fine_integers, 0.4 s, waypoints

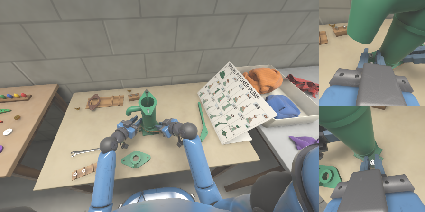R 478 -52 77, 57 48 -67, 65 -76 0, 18. L 525 66 91, 77 -53 -35, -57 -82 0, 23. Base. Camera 106 -9 716, 63 -7 -78, -11 -99 0
47832,-5214,7719,-24733,-9133,-11045,1814,52475,6622,9066,22254,-6973,15515,2310,0,0,0

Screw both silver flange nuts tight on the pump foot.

46294,-6657,9773,-24319,-9588,-10863,1814,52490,6626,9081,22253,-6971,15516,2310,17,-20,-2
